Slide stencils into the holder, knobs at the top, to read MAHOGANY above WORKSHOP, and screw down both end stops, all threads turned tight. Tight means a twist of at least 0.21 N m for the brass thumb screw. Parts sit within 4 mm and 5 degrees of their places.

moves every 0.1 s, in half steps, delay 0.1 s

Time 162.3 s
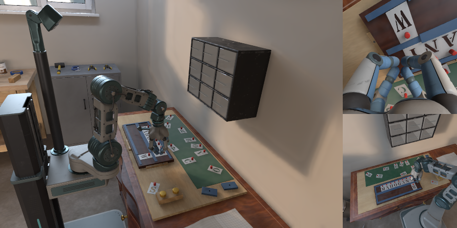C525 R493671501507600501580494559011t500486656i516500656m500516656r486500656e439572460

R563500478515596485500t500496502
R560500481517596485500
R559500483521596485500i502500501m500502501
R558500481525596487500t500499500
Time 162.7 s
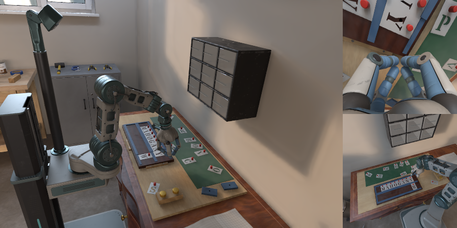C525 R507671497518598502598482493013t500484658i516500657m500516657r484500657e442572461

R558500481527596487500
R559500483528594490500e520504499
R558500485530592491500
R558500481532592491500
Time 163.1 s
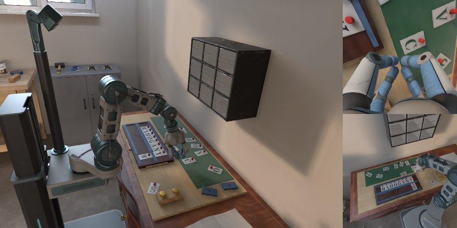C525 R519671493529596503567482428015t500483658i517500657m500517658r483500658e445573462

R561500482534594492500
R564500481535592493500
R570500477536592497500
R575500477536590502500
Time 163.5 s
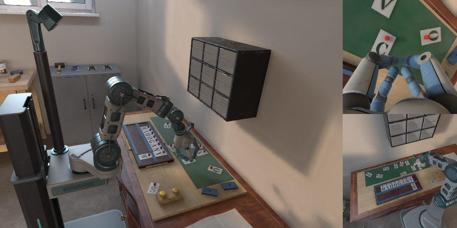C525 R533671489536593504506502400015t500483658i517500657m500517658r483500658e451574463

R576502479533580503500
R571504480527566503500
R553510483517542501500
R532516490507522499500
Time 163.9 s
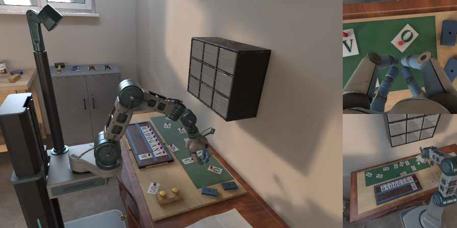C525 R548671484536593504450523416015t500483658i517500657m500517658r483500658e462578465

R515512495
R504506500501502498500
hold
hold
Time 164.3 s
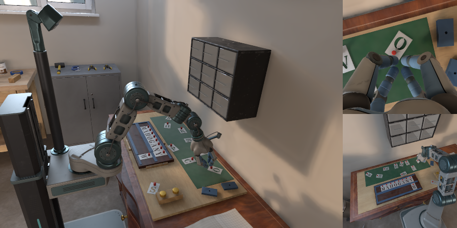C525 R553674482537593504442527423015t500483658i517500657m500517658r483500658e466579466

R517498507
R535500514
R555504523
R563510526e552536521
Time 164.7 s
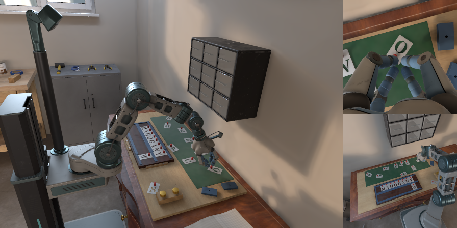C525 R556674484538593504442527423015t500483658i517500657m500517658r483500658e469581467

R548520520
R522528509
R506526502
R499522502
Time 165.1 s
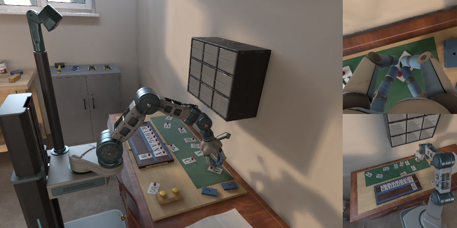C525 R566678488537593504442526423015t500483658i517500657m500517658r483500658e478587471

R492512499500500500500
R484504498
R474500496
R467500497
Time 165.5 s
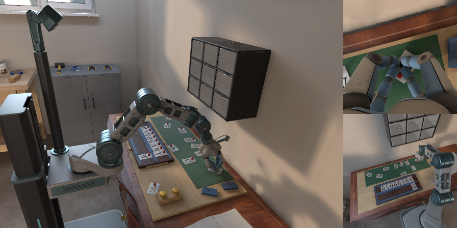C525 R564681487537593504442527423015t500483658i517500657m500517658r483500658e478587471

R458500496
R455500494
R457500495
R463500496
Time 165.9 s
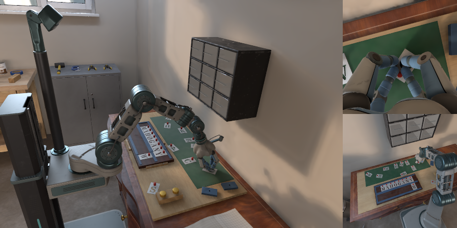C525 R556680487538593504442527423015t500483658i517500657m500517658r483500658e472583469

R473500497
R482500497
R492496499
R500490500t500495500i506500500m500506500r494500500
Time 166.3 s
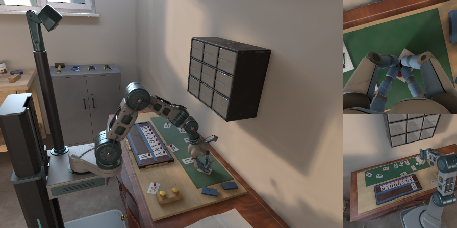C525 R550680486538593504442527423015t500483658i517500657m500517658r483500658e467581468

R500478500500500506500
R497472501499502513500
R491476501499508530500t500498500i502500500
R486486498497512544500
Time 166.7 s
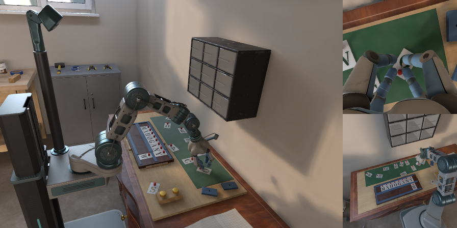C525 R549677486534594504441524423024t500478658i522500657m500522658r478500658e467580468

R484496498498510542500
R484502498497508529500
R488502497498504514500
R496502500500502506500
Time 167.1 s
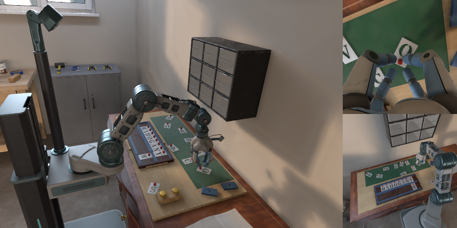C525 R545675485508600501432506427026t500478658i522500658m500523658r477500658e475584471

R500500500
hold
R499502502500502500500
R500518500500518500500
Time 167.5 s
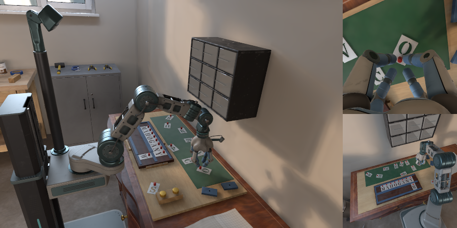C525 R545675485505600500431504428026t500478658i522500658m500523658r477500658e476584471

R503532499503534499500
R502530501503526499500
R500518500500510500500t500505500i495500500m500495500r505500500
R500508500
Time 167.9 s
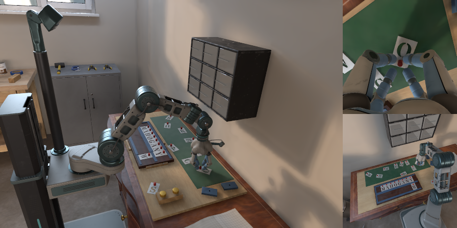C525 R545680485505600501420505440026t500478658i522500658m500523658r477500658e477585472

Rt500505500i495500500m500495500r506500500
Rt500505500i495500500m500495500r506500500
Rt500505500i495500500m500495500r506500500
Rt500505500i495500500m500495500r506500500
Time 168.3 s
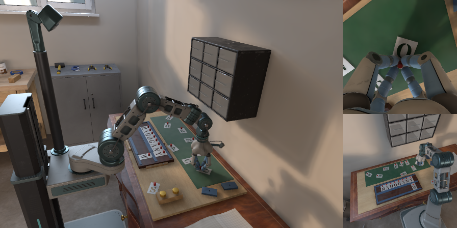C525 R545681485505600500420504441015t500483658i517500658m500517658r483500658e478586472

Rt500506500i495500500m500494500r506500500
Rt500502499i497500498m500497498r504500498
Rt500505496i492500495m500492495r508500495
Rt500508494i488500492m500488492r512500492
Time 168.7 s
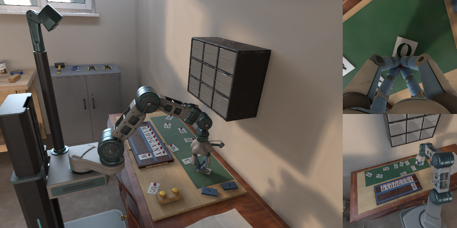C525 R545681485505600500420504441008t500487659i514500659m500514659r487500659e478586472

Ri487500493m500487493r513500492
Rt500507496i488500494m500488494r512500493
hold
hold
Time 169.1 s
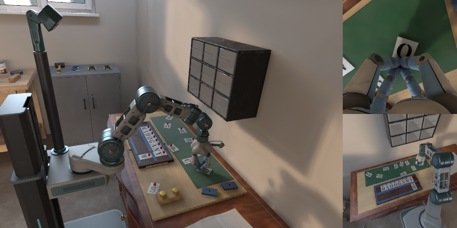C525 R545681485505600500420504441007t500488657i513500657m500513657r488500657e478586472

R498482499t500507497
R496464500e485492489
R486456503500492500500
R475460503500482500500
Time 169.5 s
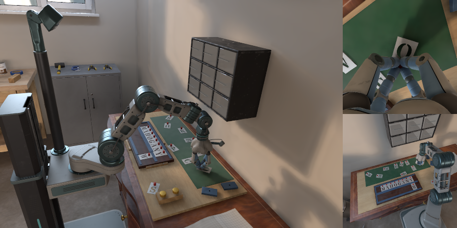C525 R545678485505600500420504441007t500487657i513500657m500513657r488500657e476585471

R472470506498472499500
R470482505497464501500
R471492503497462501500
R472498504497462501500
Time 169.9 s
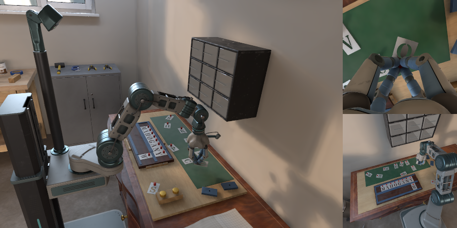C525 R539671486506600500432504427007t500488657i513500657m500513657r488500657e470581470

R474498505498460499500
R476500505499460502500
R477500503499462502500
R477500503497462501500
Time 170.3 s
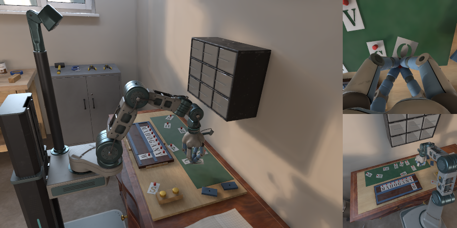C525 R534671487505600500456503410007t500488657i513500657m500513657r488500657e466579468

R479500504498462499500
R480500502498462499500
R480500502497462501500
R480498502497460501500
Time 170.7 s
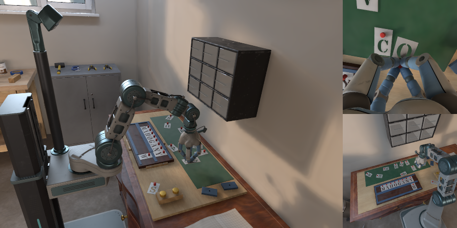C525 R529671488505600500483501401007t500488657i513500657m500513657r488500657e462578467

R481500503499460502500
R481500503499462502500
R481500503498462499500
R481498503498462499500
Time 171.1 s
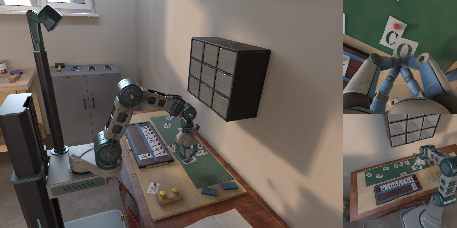C525 R525671489504600500512500401007t500488657i513500657m500513657r488500657e460577467

R482500501497462501500
R482500501497462501500
R483500504499460502500
R481500503499460502500
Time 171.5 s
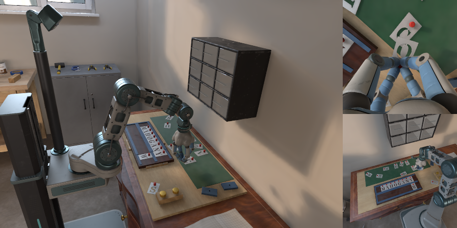C525 R521671489505600500539498408007t500488657i513500657m500513657r488500657e457576466

R482500501497462501500
R481500503498462499500
R483500504500462500500
R484500502499462502500
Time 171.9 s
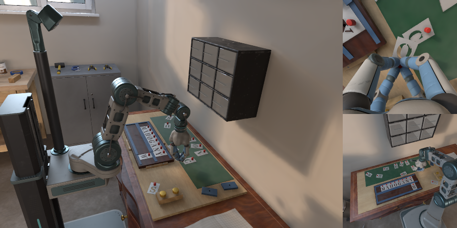C525 R517671490504600500564497423007t500488657i513500657m500513657r488500657e454575465

R483500504497462501500
R481498503497460501500
R482498501499460502500e489500489
R484500502499462502500e490502487
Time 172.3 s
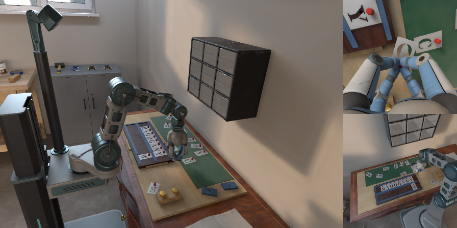C525 R514671490504600500583497444007t500488657i513500657m500513657r488500657e452574464

R484500502500462500500
R483500504498462499500
R481500503497462501500
R481500503499462502500
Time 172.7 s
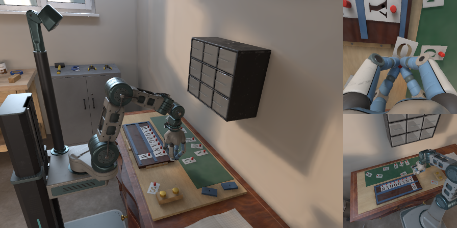C525 R510671491503600500595497470007t500488657i513500657m500513657r488500657e449574462

R484500502499460502500
R484500502499460502500
R483500504499462502500
R481500503500462500500
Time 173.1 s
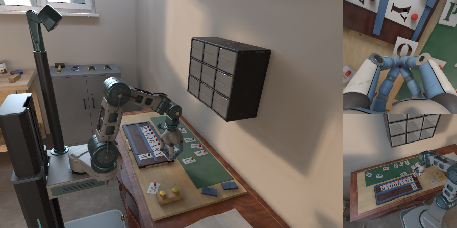C525 R506671491502600500600498499007t500488657i513500657m500513657r488500657e448574461

R481500503500462500500
R482498501498462499500
R481500503497462501500
R481500503499460502500
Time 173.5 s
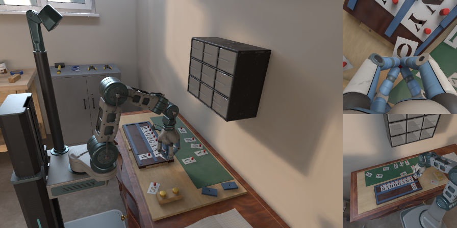C525 R503671492502600500596498527007t500488657i513500657m500513657r488500657e445573460

R481500503499460502500
R480500502499462502500
R480500502499462502500
R481500503500462500500
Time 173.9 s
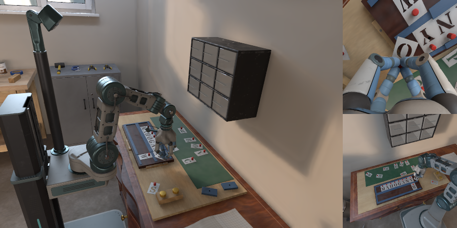C525 R498671493501600500585499553007t500488657i513500657m500513657r488500657e443573459

R479500504500462500500
R479500504499462502500
R479500504499460502500
R477500503500460500500
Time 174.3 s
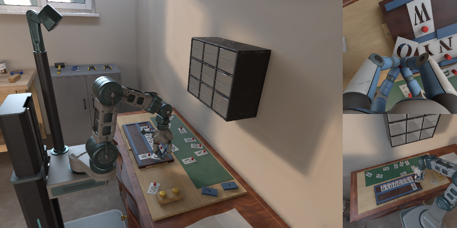C525 R494671494501600500566499575007t500488657i513500657m500513657r488500657e440572458

R475498503500462500500
R475500503499462502500
R472502504499462502500
R472502506500462500500
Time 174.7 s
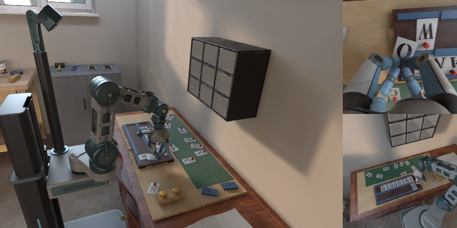C525 R489671494500600500542500591007t500488657i513500657m500513657r488500657e437572456

R472504504500466500500
R474508505499470502500
R480516502499480502500
R486520503
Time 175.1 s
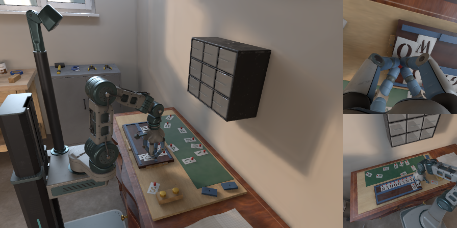C525 R483672495500600500518500598007t500488657i513500657m500513657r488500657e435572455

R494516500500498500500
R498506499
hold
hold
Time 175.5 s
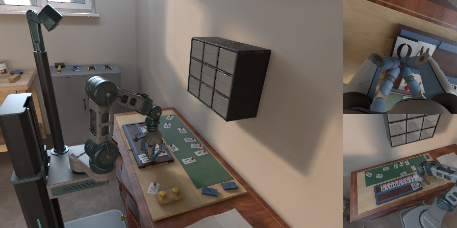C525 R481675495500600500514500599007t500488657i513500657m500513657r488500657e435572455

R500506500500498500500
R500512500497496501500
R500512500498498499500
R498508499
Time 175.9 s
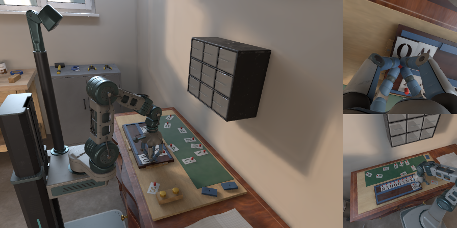C525 R481676495500600499512501599007t500488657i513500657m500513657r488500657e436572456

R494504498
R496502498
R500504500498500506500
R501506503496500509500
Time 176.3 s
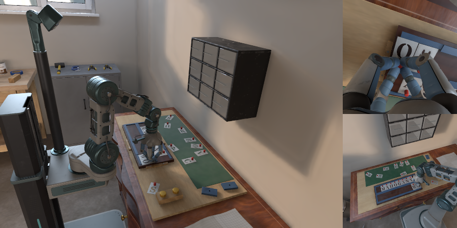C525 R481677495500600499512501599007t500488657i513500657m500513657r487500657e436572456

R499504508497500507500
R496502516
R490502528
R487502538
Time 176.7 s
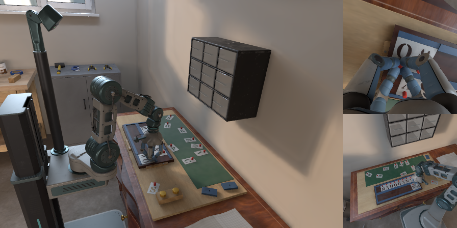C525 R480678497496600497512503599007t500488657i513500657m500513657r488500657e439572459

R485502541
R485500537
R489500526
R495502513t500505497i491500495m500491495r509500495
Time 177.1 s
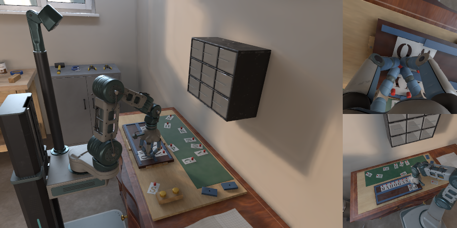C525 R477678505496600497512504599007t500488657i513500657m500513657r488500657e440572462

R498500506t500502499i497500498m500497498r503500498
R499498502t500499500i501500500m500501500r499500500
Rt500497500i503500500m500503500r497500500
Rt500495500i505500500m500505500r495500500
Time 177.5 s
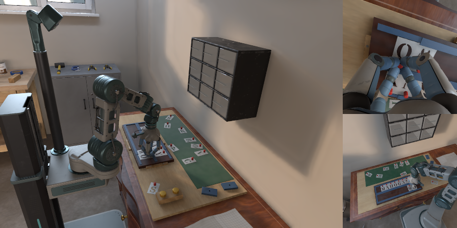C525 R477678506496600497512503599009t500486657i515500657m500515657r486500657e440572463

Rt500491500i509500500m500509500r491500500
Rt500493500i506500500m500506500r493500500
hold
R500496500t500504500i496500500m500495500r504500500
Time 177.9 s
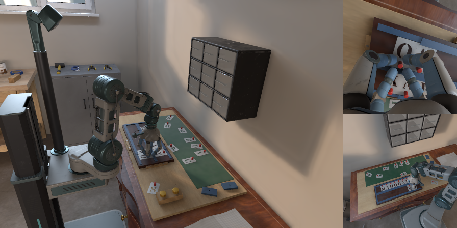C525 R477678506496600497512503599025t500478657i522500657m500522657r478500657e440572463

R500482504t500503499i495500498m500495498r505500498
R503466514t500503500i496500500m500496500r504500500
R511466548503498497500i498500499m500498499r502500499
R518474581507498494500t500504499i494500498m500494498r506500498
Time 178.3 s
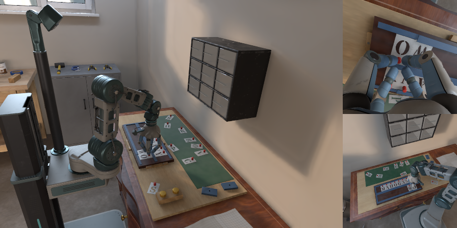C525 R477673508496600498512503599018t500481657i518500657m500518657r482500657e439572462

R523488607508498490500t500499500i500500501m500499500r501500500
R525496618512498487500t500502499i496500499m500496499r504500499
R527500624514498486500t500499501i502500501m500502501r498500501
R527500624516498483500t500503499i497500498m500497499r503500499e522516563
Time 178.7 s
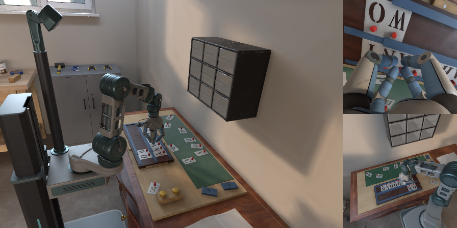C525 R483671531503600504510495599013t500482656i515500656m500514656r485500656e444573472

R527500624517498481500t500506497i493500496m500493496r507500496
R526500621518498482500t500499500i500500501m500501500r499500500
R527500624519496480500t500501500i498500499m500498499r502500499
R528500622517496479500t500502499i494500498m500494498r505500498
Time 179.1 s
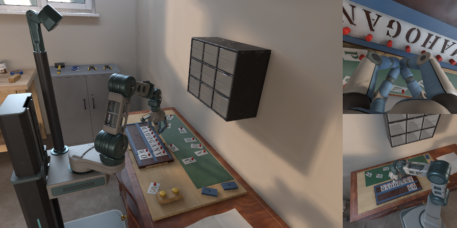C525 R489671557515598515507483598009t500485655i513500655m500513655r487500655e449576487

R526500621517496481500t500505498i492500496m500492497r507500497
R527502624517498481500r506500497
R527500624516498483500t500495503i506500503m500505503r494500503
R527500624513498484500t500496503m500506503
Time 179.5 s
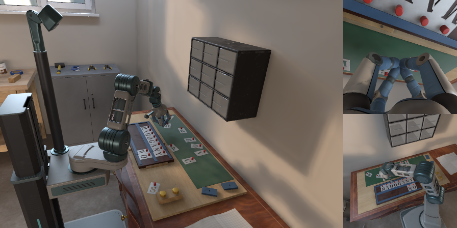C525 R495671583527593526502472596005t500487655i511500654m500511655r489500654e451581503

R529500624510496487500
R530500627506496490500
R530500627
R529500624e512564607
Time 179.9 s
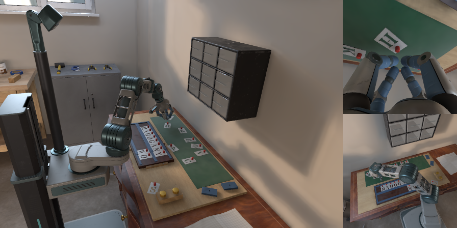C525 R501671610533589532498467594014t500483658i516500657m500516657r484500657e454589523

R526502615501498498500
R524504599
R519510569
R512516539
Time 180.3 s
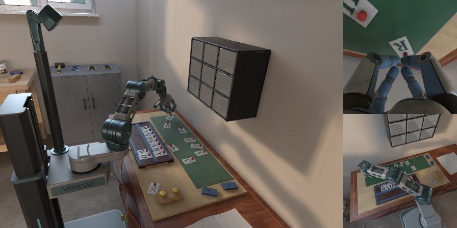C525 R506671633533589532497467594015t500483658i516500657m500517657r483500657e456601545

R508510516
hold
hold
R501500498
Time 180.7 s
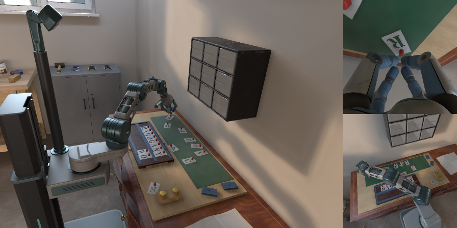C525 R507673636533589532497467594015t500483658i516500657m500517658r483500657e456606551

hold
hold
R513502516
R524506531
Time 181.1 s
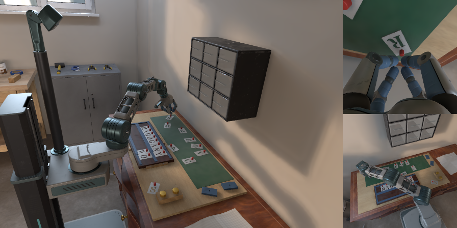C525 R507673636534588532497467594015t500483658i516500657m500517658r483500657e456606550

R523520533
R515530521
R508528508
R502522501
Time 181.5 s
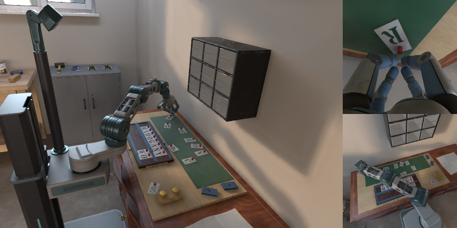C525 R512678642533589532497467594015t500483658i516500657m500517658r483500657e458612557

R492512492
R486504486
R479500478
R470500473
